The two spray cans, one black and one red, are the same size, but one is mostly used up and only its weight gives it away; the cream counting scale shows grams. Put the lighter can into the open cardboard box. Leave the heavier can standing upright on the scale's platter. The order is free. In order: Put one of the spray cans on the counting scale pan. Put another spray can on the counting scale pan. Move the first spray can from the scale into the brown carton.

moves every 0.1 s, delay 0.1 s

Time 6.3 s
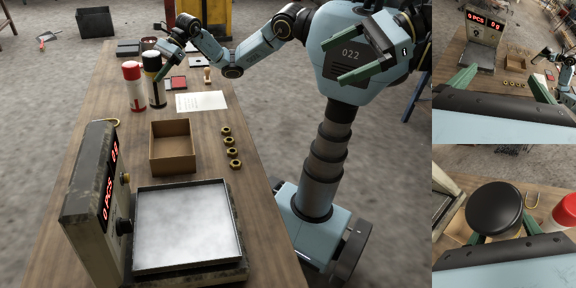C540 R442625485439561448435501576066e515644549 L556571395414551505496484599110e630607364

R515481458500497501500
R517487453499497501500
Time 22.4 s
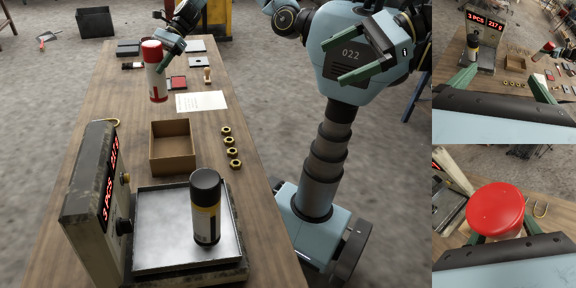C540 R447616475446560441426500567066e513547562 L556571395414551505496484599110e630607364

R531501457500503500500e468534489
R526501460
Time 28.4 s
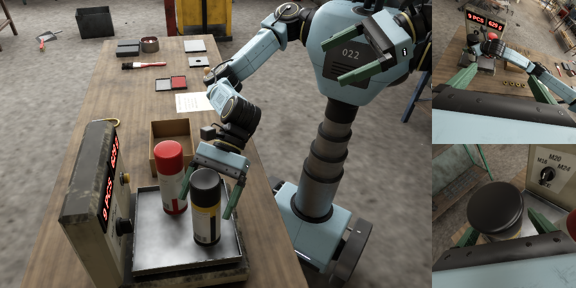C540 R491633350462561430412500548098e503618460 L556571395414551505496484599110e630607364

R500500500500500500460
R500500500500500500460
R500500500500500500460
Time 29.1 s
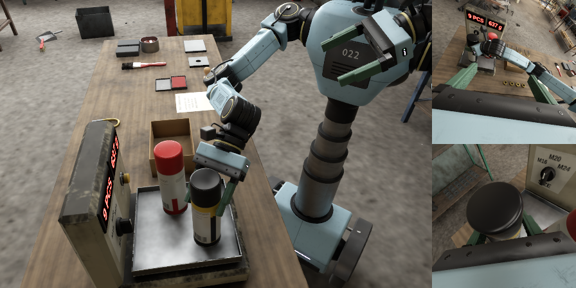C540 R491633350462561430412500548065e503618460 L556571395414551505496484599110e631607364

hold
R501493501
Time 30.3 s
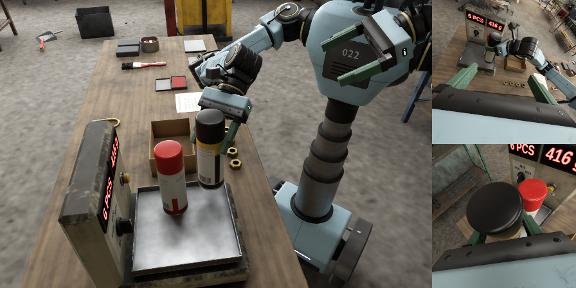C540 R492615381462560430412500547065e489617481 L556571395414551505496484599110e631607364

R473499548
R472499547
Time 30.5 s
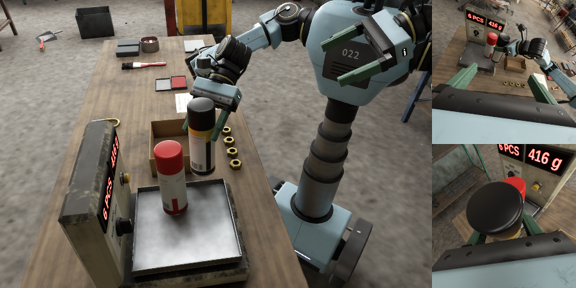C540 R487614392462560430412500547065e486617492 L556571395414551505496484599110e631607364

R472500547
R473501547
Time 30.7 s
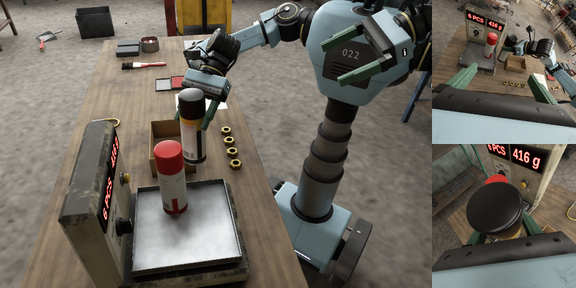C540 R481614402462560430412500547065e483616504 L556571395414551505496484599110e631607364

R473502547
R472503547500499500500e505472565
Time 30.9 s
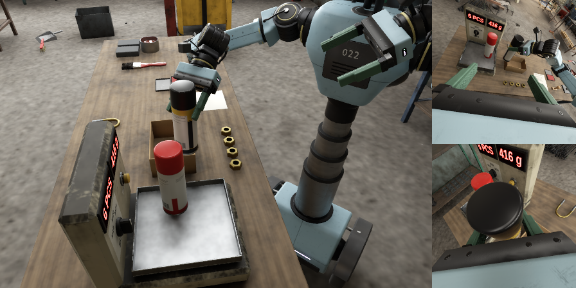C540 R475615413462560430412500547065e482613517 L556571395414551505496484599110e631607364

R473505546e510464566
R476508542e514459558
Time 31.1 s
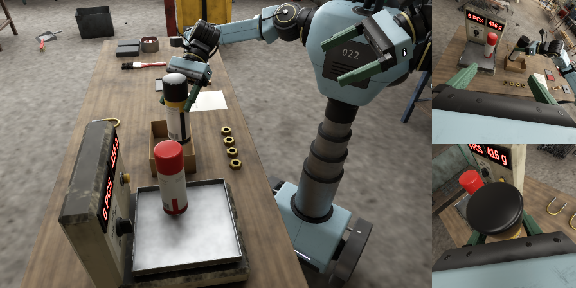C540 R468616423463561430411500546065e484608532 L556571395414551505496484599110e631607364

R479510536500501501500
R485511523
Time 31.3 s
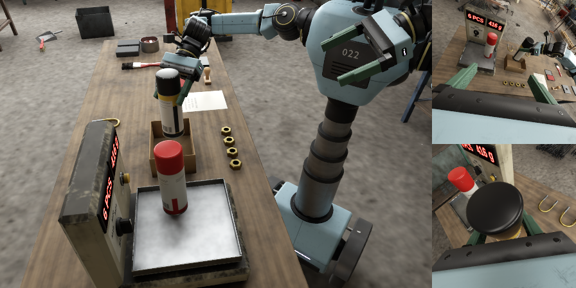C540 R463618433463561429411500546065e487599544 L556571395414551505496484599110e631607364

R493511512
R497507504
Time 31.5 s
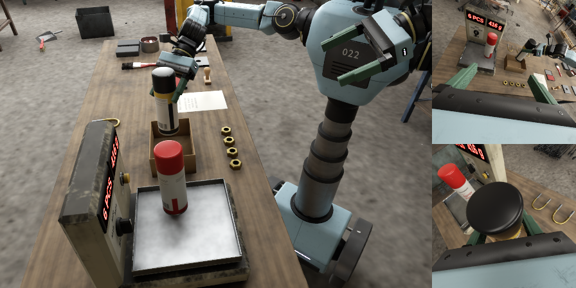C540 R460620438463560429411500546065e489591551 L556571395414551505496484599110e631607364

hold
R500499500
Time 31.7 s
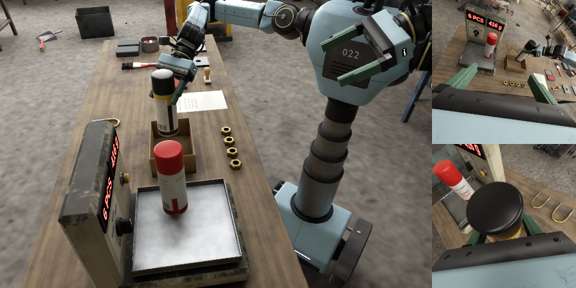C540 R459622439463560430412500547065e490589552 L556571395414551505496484599110e631607364

hold
L500500500
hold
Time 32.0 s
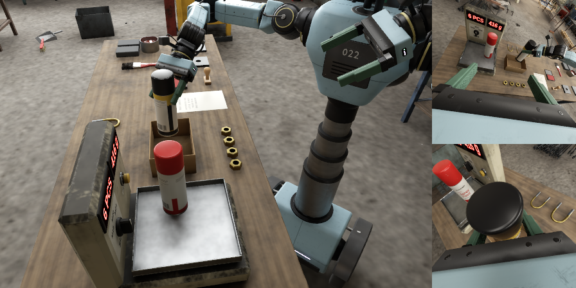C540 R459622439463560430412500547065e490589552 L556571395414551505496484599110e631607364

R500503500
R500510500
R500521500
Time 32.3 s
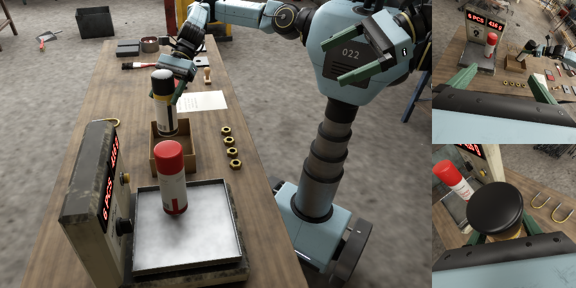C540 R459622439463560430412500547065e490589552 L556571395414551505496484599110e631607364

R499533500
R499540500
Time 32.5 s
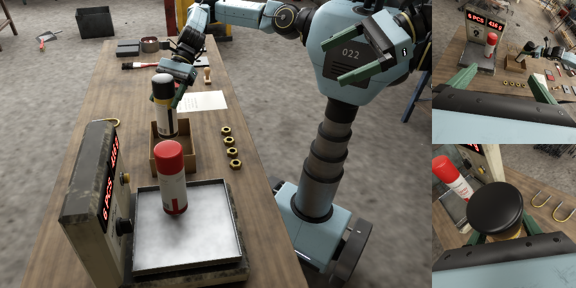C540 R459627439463560430411500547065e490590552 L556571395414551505496484599110e631607364

R500539501
R500533501
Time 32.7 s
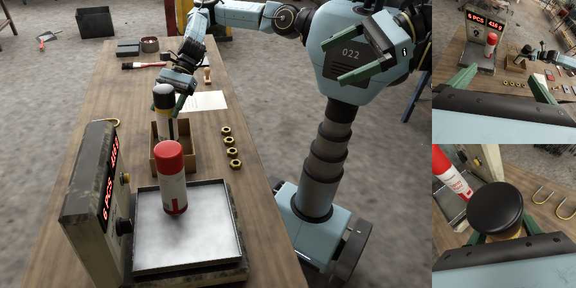C540 R459636439463560429411500546065e490592551 L556571395414551505496484599110e631607364

R500524501500499500500
R500514500
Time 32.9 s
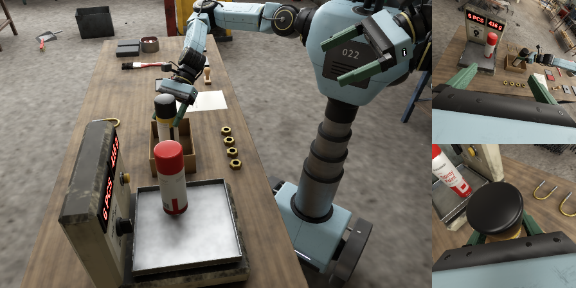C540 R459643439463560429411500546065e489595551 L556571395414551505496484599110e631607364

R500508500500500500500
R500504500
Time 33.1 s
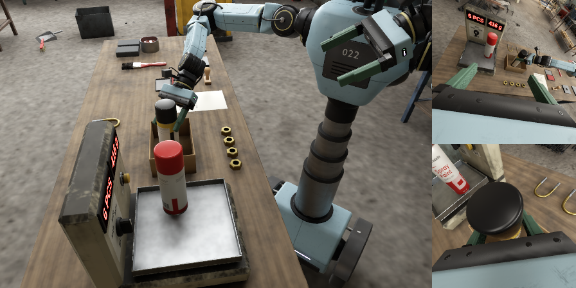C540 R459647439464560429411500545065e489596550 L556571395414551505496484599110e631607364

hold
hold
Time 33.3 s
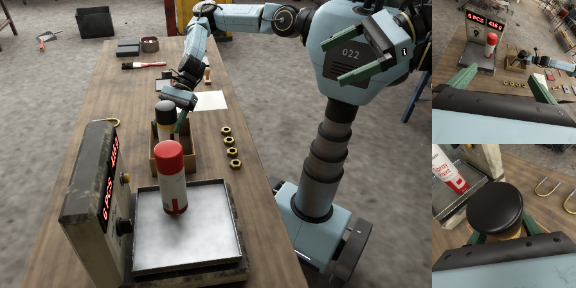C540 R459648439464560429411500546065e489597550 L556571395414551505496484599110e631607364

R500502500500500500540
R500502500500500500540
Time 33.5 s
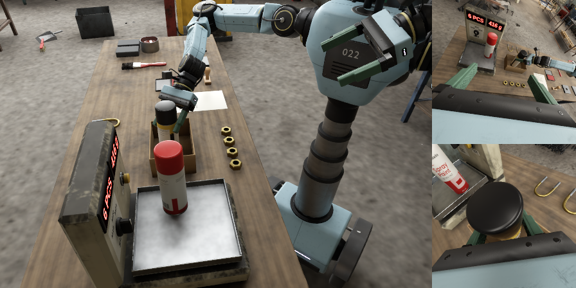C540 R459648439464560429411500546067e489597550 L556571395414551505496484599110e631607364

R500501500500500500536
hold
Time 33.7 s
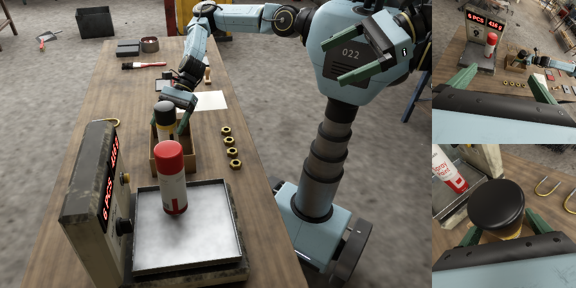C540 R459648439464560429411500546095e489597550 L556571395414551505496484599110e631607364

hold
hold
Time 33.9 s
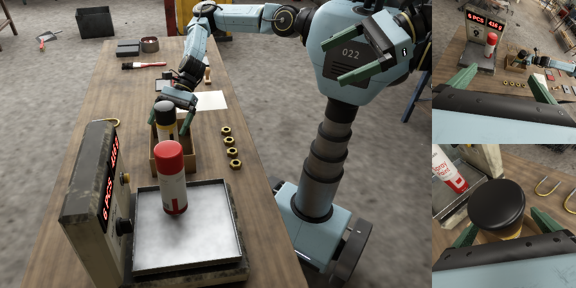C540 R459648439464560429411500546110e489597550 L556571395414551505496484599110e631607364

R500499501
R502496504
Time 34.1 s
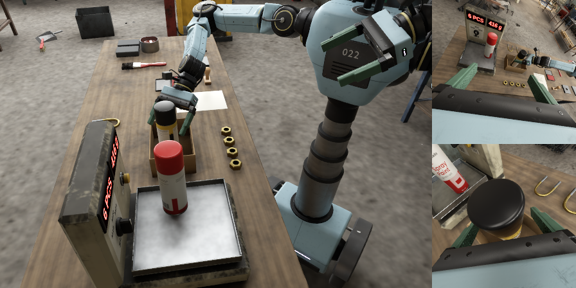C540 R459648439464560429411500546110e489597550 L556571395414551505496484599110e631607364

R504492509
R508485517
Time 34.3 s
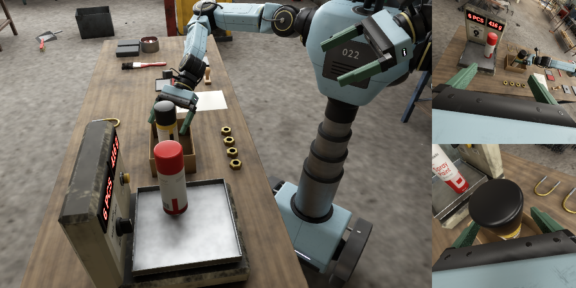C540 R460647441464560429411500546110e490596551 L556571395414551505496484599110e631607364

R513478524e511452516
R516474530499500501500
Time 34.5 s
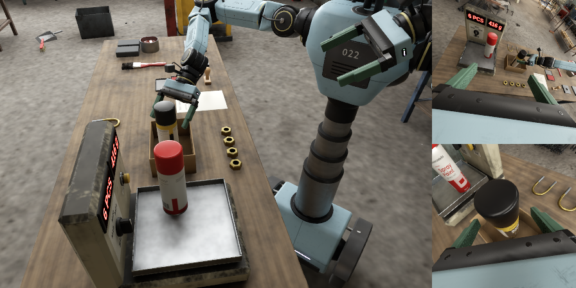C540 R462643445464561429411500546110e491589553 L556571395414551505496484599110e631607364

R516472532
R515474530
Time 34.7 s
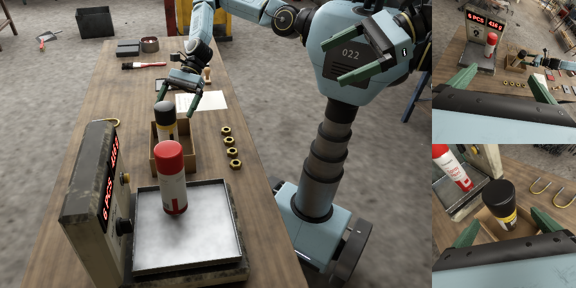C540 R465637452463560429411500546110e495576557 L556571395414551505496484599110e630607364

R513479525e527470518
R509486517e520483513
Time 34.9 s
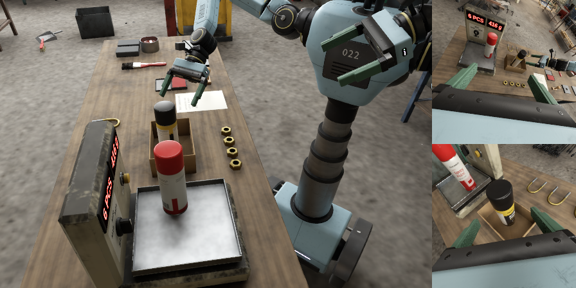C540 R469632459463560429411500546110e501566561 L556571395414551505496484599110e630607364

R505492510e513489507
R502496504e506493502
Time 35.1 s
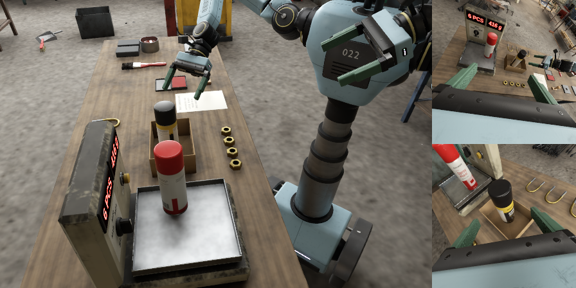C540 R470629462463560429411500546110e506562565 L556571395414551505496484599110e630607364

Re501497499
R500500500
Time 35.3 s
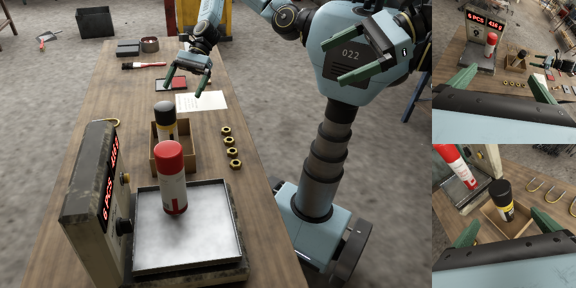C540 R471628462463560429411500546110e508560565 L556571395414551505496484599110e630607364

hold
hold
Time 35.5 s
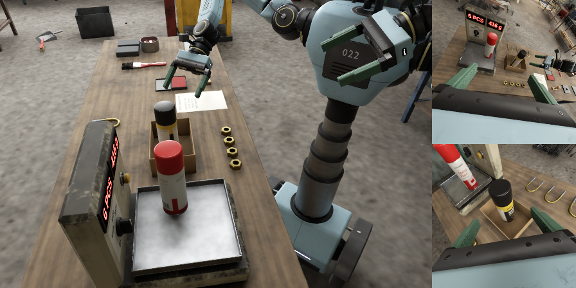C540 R471629463464560429411500546110e507560565 L556571395414551505496484599110e630607364

hold
hold
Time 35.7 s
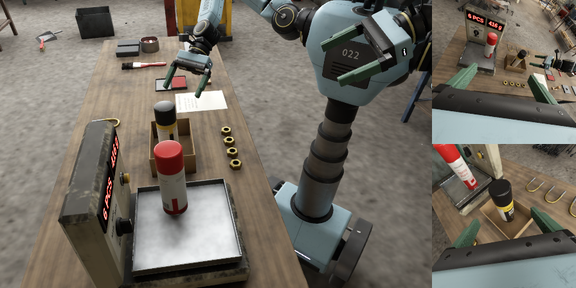C540 R471629462464560429411500546110e507560565 L556571395414551505496484599110e630607364

hold
hold
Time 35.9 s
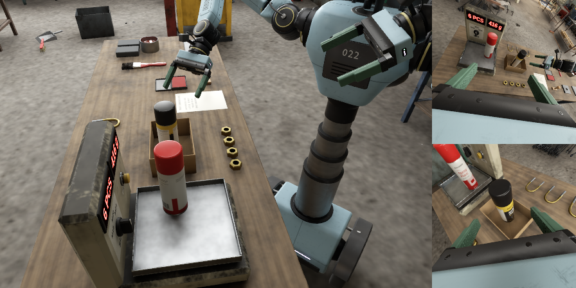C540 R471629462464560429411500546110e507560565 L556571395414551505496484599110e630607364

hold
hold
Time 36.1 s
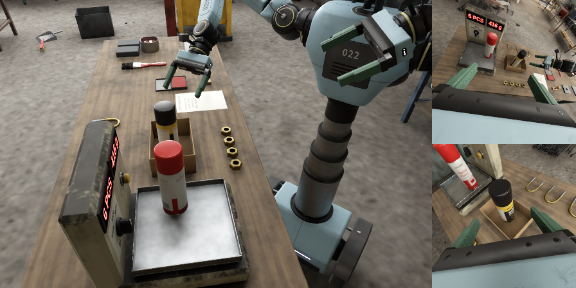C540 R471629462464560429411500546110e507560565 L556571395414551505496484599110e630607364

done
